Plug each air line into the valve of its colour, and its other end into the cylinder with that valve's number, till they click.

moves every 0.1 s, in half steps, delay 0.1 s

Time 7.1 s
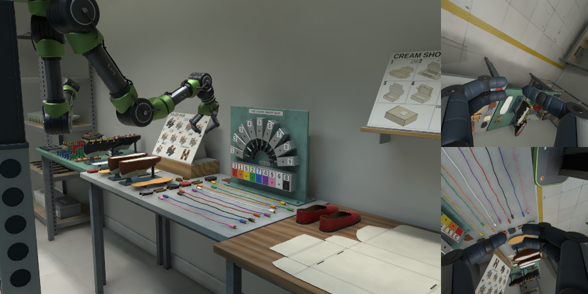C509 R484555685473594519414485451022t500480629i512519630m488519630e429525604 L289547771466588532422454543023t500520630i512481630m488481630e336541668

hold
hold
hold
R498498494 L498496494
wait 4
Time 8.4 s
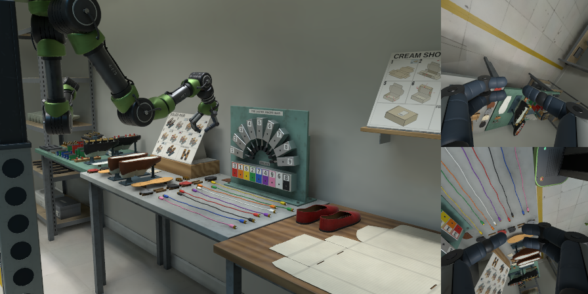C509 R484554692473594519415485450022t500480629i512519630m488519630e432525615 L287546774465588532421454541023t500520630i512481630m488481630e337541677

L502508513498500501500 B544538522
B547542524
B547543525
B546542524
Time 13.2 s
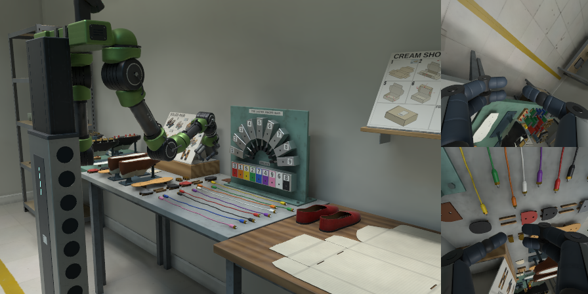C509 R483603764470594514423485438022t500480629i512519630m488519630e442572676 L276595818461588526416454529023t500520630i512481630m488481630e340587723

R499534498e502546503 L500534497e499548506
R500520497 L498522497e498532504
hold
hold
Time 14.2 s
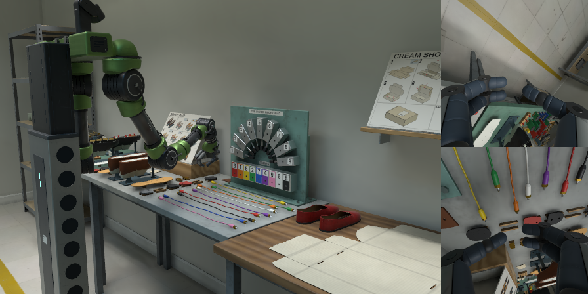C509 R483609765470594514423485438022t500480629i512519630m488519630e442580676 L276602818461588526416454529023t500520630i512481630m488481630e339596724

R538516542502502496500
R549524554504502495500
R553534556504502495500
R552542551
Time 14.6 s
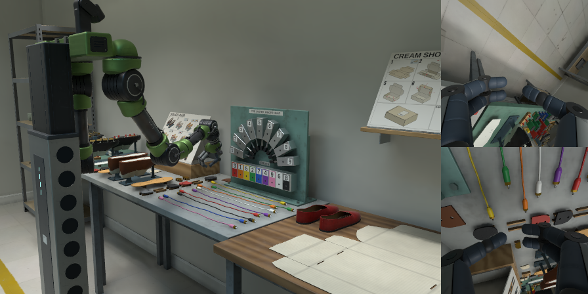C509 R489612772472595515423486438022t500480629i512519630m488519630e446574682 L276602818461588526416454529023t500520630i512481630m488481630e339596724

R541546537500500500500
R528544519498498504500
R516534506
R506524498
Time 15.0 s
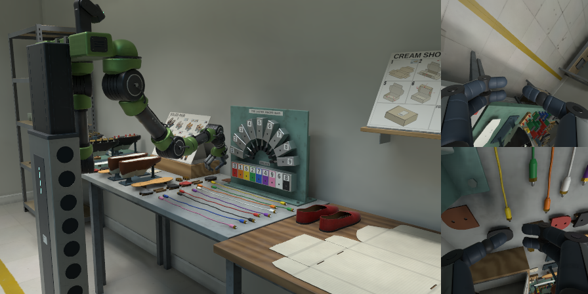C509 R495619777471595514423486438022t500480629i512519630m488519630e450569686 L277602818461588526416454529023t500520630i512481630m488481630e339596724

hold
hold
hold
hold
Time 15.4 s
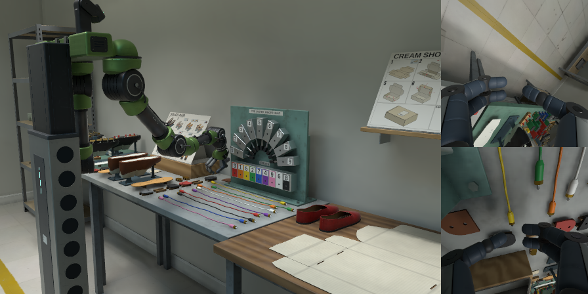C509 R496622778470594514423485438022t500480629i512519630m488519630e451568687 L276602818461588526416454529023t500520630i512481630m488481630e339596724

R497516500
R496534501500498500500
R493552500
R493556500
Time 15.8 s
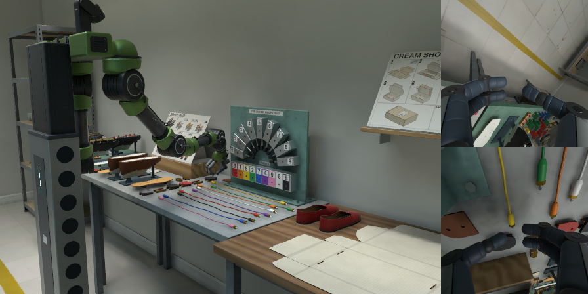C509 R495625778470595514423485437022t500480629i512519630m488519630e451568687 L276602818461588526416454529023t500520630i512481630m488481630e339596724

R493554500500496500500
R496548501
R497538500503496500500
R499530498
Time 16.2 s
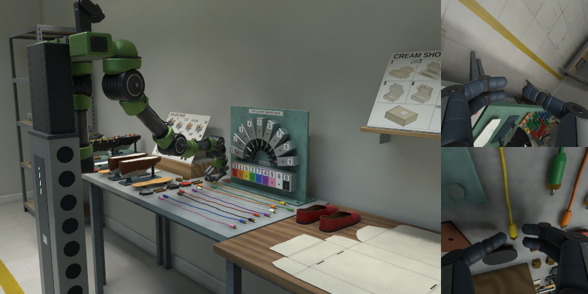C509 R494634778470594513425485436022t500480629i512519630m488519630e451567688 L276602818461588526416454529023t500520630i512481630m488481630e339596724

R500520497
R499514496500500500500
hold
Rt500497502
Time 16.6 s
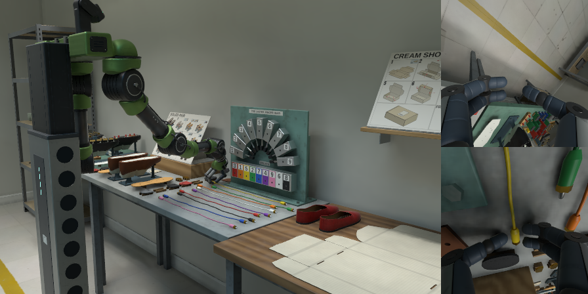C509 R495636779470594514425486435020t500482628i512519630m488519630e451567688 L276602817461588526416454529023t500520630i512481630m488481630e339596724

Rt500497503
Rt500496503
Rt500495504
hold
R497504492
R497496492t500494505
R497492492t500494505
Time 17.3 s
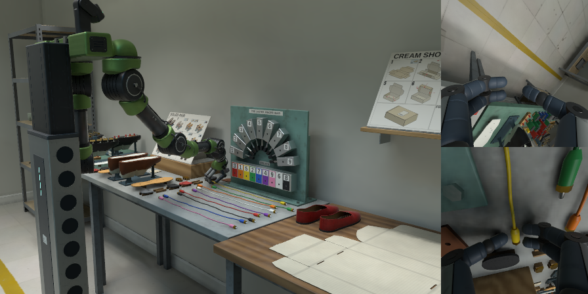C509 R495636779470594514425486435021t500481629i512519630m488519630e451567688 L276602818461588526416454529023t500520630i512481630m488481630e339596724

R499494491t500494504
R499500491
R500508493
R500510493
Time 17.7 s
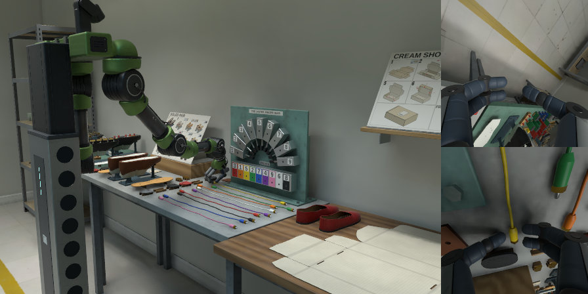C509 R494635778470594514425486435024t500478631i512519630m488519630e451568687 L276602818461588526416454529023t500520630i512481630m488481630e339596724

R500512493t500497501
hold
Rt500497501
hold
hold
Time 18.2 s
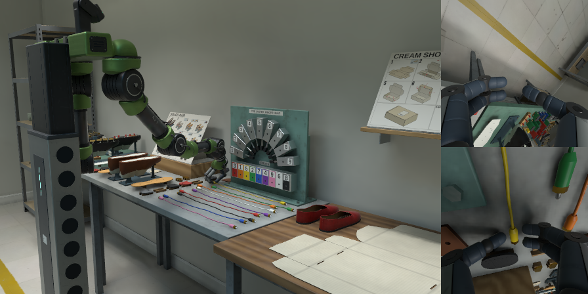C509 R495635778470594514425486435023t500479630i512519630m488519630e451568688 L276602818461588526416454529023t500520630i512481630m488481630e339596724

R500510493t500504500i500495500m500495500
Rt500505500
Rt500505500
Rt500504500i500495500m500495500
R495504494t500504501i500495500m500495500
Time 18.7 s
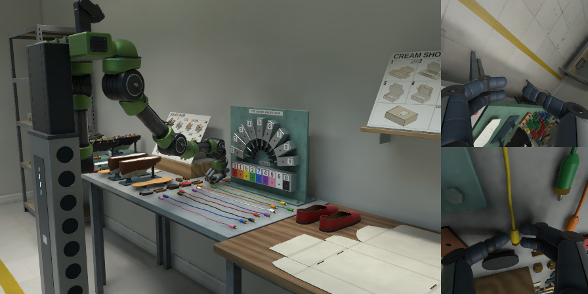C509 R495636778470594514425486435013t500484628i512514630m488514630e451567688 L277602818461588526416454529023t500520630i512481630m488481630e340596724

R495502494
R496492495t500498501i500495500m500501500
R496486495t500509495i500493496m500492496
R496478495500504497500t500519485i500485490m500484490
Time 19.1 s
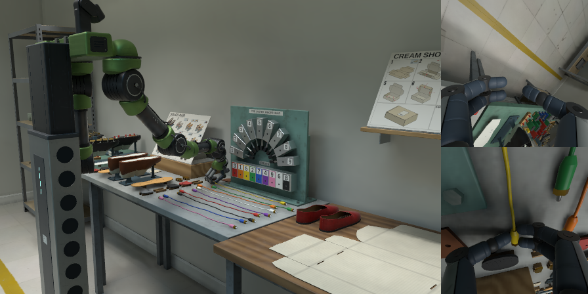C509 R495636778470594514425486435008t500486629i512511631m488512631e451568687 L276602818461588526416454529023t500520630i512481630m488481630e340596724

R498472494503506493500t500522482i500484489m500483489
R499474491503510490500t500517488i500485490m500484490
R499478488503512488500t500515490
R500482483504516485500
